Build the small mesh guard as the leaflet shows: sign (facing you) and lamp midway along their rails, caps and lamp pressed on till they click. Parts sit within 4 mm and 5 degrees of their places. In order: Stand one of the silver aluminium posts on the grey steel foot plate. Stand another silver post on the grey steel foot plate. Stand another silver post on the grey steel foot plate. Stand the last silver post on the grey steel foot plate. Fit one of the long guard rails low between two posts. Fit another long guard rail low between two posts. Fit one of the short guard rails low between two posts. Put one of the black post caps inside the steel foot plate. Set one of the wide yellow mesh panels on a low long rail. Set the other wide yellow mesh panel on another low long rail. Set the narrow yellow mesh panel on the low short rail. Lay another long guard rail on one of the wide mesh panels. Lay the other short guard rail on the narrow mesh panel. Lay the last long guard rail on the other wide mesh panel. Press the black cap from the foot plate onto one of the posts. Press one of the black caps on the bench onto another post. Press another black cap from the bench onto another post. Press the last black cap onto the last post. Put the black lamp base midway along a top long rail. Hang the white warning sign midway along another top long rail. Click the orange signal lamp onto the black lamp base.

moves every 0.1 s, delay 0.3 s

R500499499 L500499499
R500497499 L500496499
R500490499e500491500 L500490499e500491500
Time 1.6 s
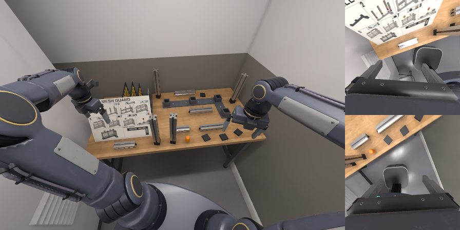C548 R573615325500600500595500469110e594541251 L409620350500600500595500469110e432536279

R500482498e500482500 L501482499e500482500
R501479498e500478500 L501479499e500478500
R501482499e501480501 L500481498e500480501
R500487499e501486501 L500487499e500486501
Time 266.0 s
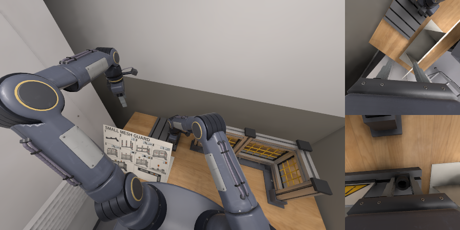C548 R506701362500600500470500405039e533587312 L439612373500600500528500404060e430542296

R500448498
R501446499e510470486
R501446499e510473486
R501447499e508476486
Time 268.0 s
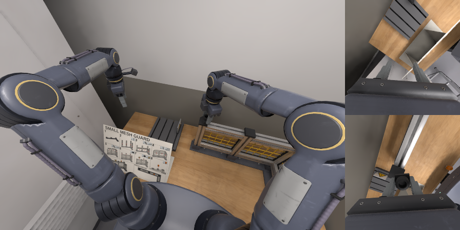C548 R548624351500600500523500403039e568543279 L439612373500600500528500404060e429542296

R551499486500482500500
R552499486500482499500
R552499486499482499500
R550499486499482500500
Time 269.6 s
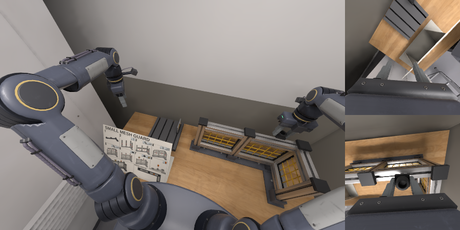C548 R631630330500600500595500469039e600547261 L438612373500600500528500404060e429542296

hold
hold
hold
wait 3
R499500499
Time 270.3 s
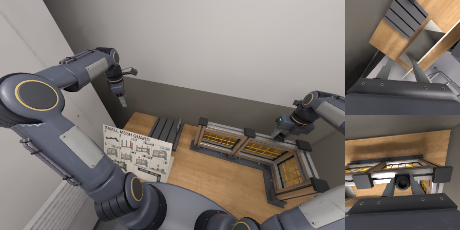C548 R631632330500600500595500469039e601548262 L438612373500600500528500404060e429542296

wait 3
R499502499500499500500
R498506499
R499508499
R499509499
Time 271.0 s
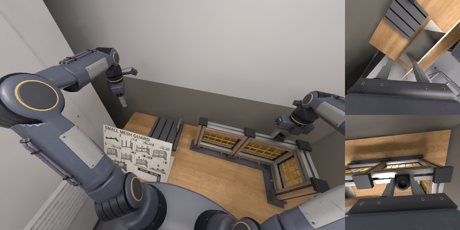C548 R631633330500600500595500469039e601548262 L438612373500600500528500404060e429542296

R500509499
R500508499
R500504499
R499502499
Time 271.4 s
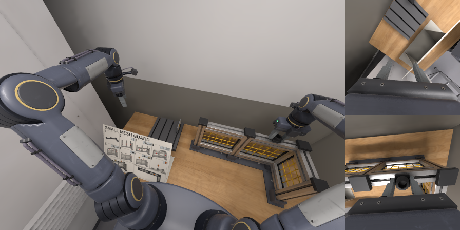C548 R630637330500600500595500470039e601549263 L438612373500600500528500404060e429542296

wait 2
R499500499
R499499499500500500521
hold
R500498499
hold
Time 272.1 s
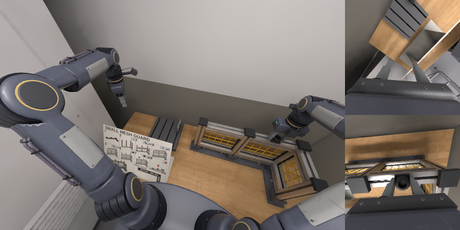C548 R630638330500600500595500470039e601549264 L438612373500600500528500404060e429542296

R500499499
hold
hold
hold
R500483499 L512508502500495500476
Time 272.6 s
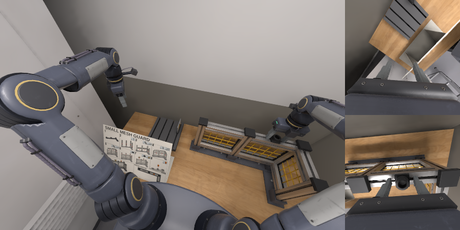C548 R631638330500600500595500470060e601549264 L438612373500600500528500404060e429542296

R500466497 L525518505500490500500
R503461486 L534525507500488500500
R506464473 L538527508500486500500
R509467463 L540529509501485500500
R511472459 L540529509501485500500
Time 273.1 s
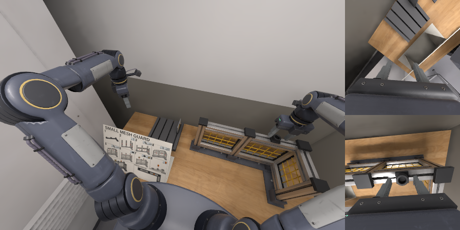C548 R631630330500600500595500470060e600547261 L444616374500600500535500406060e430543299

R509478464 L539528508500486500500
R506484472 L540529509500485500500
R503492486 L539528510501485499500
R501497495 L538529509501485499500
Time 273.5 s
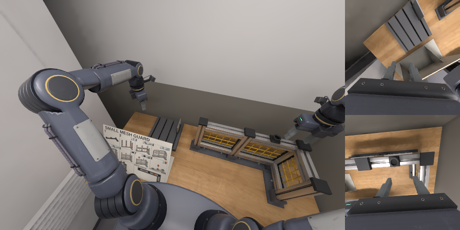C548 R634616316500600500595500470060e596541249 L461629379500600500554500416036e434546309

L539529509500485500500
L539528509500486500500
L540529509501486500500
L538528509501485500500
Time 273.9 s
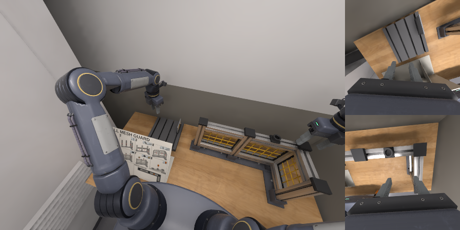C548 R636612309500600500595500470060e594540244 L478642383500600500572500430036e442552321

L539528509500485499500e528523522
L539529509500485499500e529525521
L536531508501487500500e530526518
L531533507501489500500
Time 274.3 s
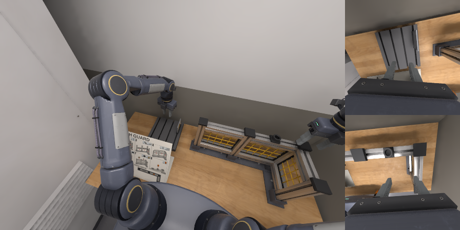C548 R636612309500600500595500470060e593540244 L496655387500600500585500448036e454560331

L519530504500493500500
L507524501500497500500
L501514500501499499500
hold
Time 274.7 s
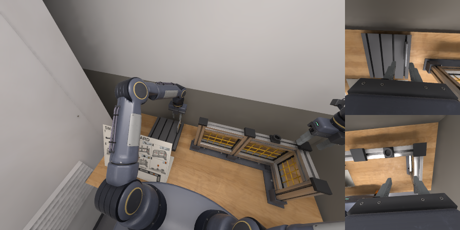C548 R636612309500600500595500470060e593540243 L512669391500600500594500466036e467571339

L499499499
L499499499500500500500
L499499499
hold
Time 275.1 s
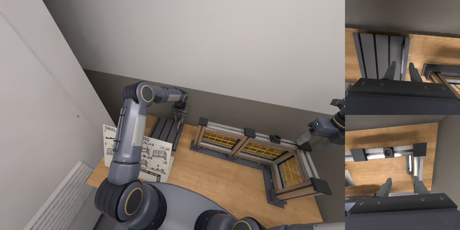C548 R636612309500600500595500470060e593540243 L514676392500600500595500469036e470575341

hold
hold
hold
L498499500
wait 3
L499510498
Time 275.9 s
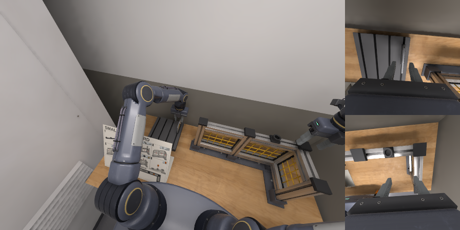C548 R636612309500600500595500470060e593540243 L513675392500600500595500469036e470575341

L500520498
L500524498
L499523499
L499519499
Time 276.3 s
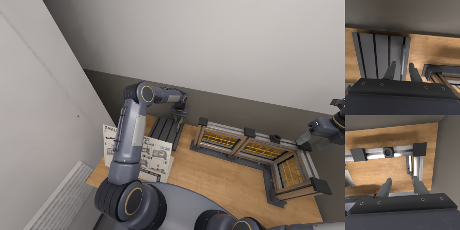C548 R636612309500600500595500470060e593540244 L513679391500600500595500469036e470576342

L499514500
L500507500
hold
hold
